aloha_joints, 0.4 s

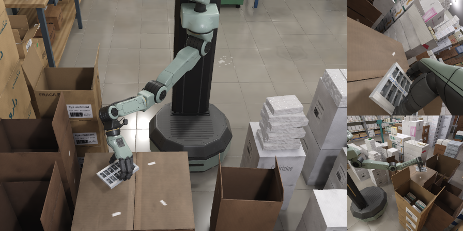R joints 38 71 39 34 -84 -79, 785 -409 663, 22 -21 -95, 77 64 3, 107, tips 20 -12 148, 27 114 150, 5 115 150, -16 109 145. Torso joints 190. Camera 1915 -251 1961, -76 5 -65, 4 100 3
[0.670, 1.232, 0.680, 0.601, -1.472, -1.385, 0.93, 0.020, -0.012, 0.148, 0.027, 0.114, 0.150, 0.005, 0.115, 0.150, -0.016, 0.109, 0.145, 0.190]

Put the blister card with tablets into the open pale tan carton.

[0.670, 1.227, 0.676, 0.601, -1.464, -1.390, 0.80, 0.020, 0.001, 0.151, 0.027, 0.105, 0.151, 0.006, 0.110, 0.150, -0.016, 0.109, 0.145, 0.205]
